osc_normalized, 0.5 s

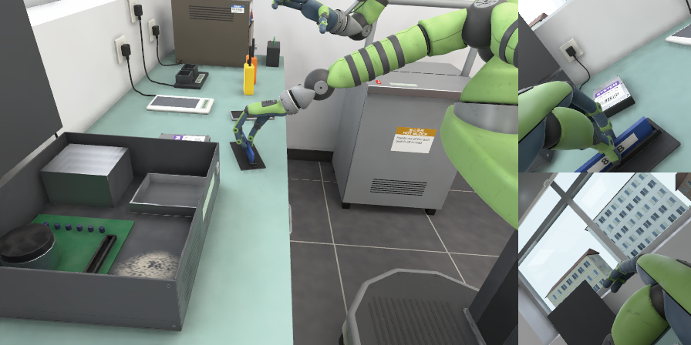R 569 -265 361, 44 90 -4, 85 -40 35, 118, tips 15 -28 141, 23 110 144, 6 110 144. L 679 -176 39, 30 1 -95, -95 -8 -30, 3, tips 19 -34 147, 24 -54 144, 7 -50 145. Camera 630 689 500, 1 -84 -54, -100 -5 5

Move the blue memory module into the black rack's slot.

[0.000, 0.000, 0.000, 0.000, 0.000, 0.000, -1.00, 0.000, 0.000, 0.000, 0.000, 0.000, 0.000, 0.000, 0.000, 0.000, -0.002, 0.004, -0.004, 0.000, 0.000, 0.000, 1.00, -0.007, 0.090, 0.008, 0.005, -0.026, 0.012, 0.003, -0.039, 0.021]
